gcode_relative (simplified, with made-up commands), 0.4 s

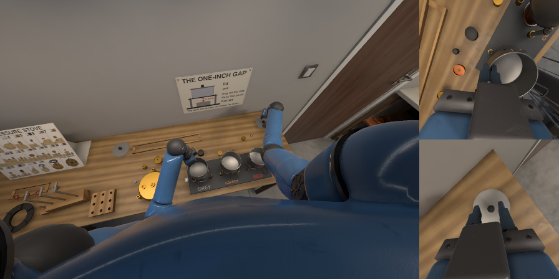R 617 -538 69, 38 -22 -90, -51 -86 0, 40. L 384 11 139, 8 -23 -97, -95 -32 -1, 6. Base. Camera 95 -15 859, 48 -11 -87, -22 -98 0

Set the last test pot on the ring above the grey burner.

T2 G91 G1 X-4.4 Y-11.8 Z-2.6 A-0.2 B-0.1 C-3.7 S0.0
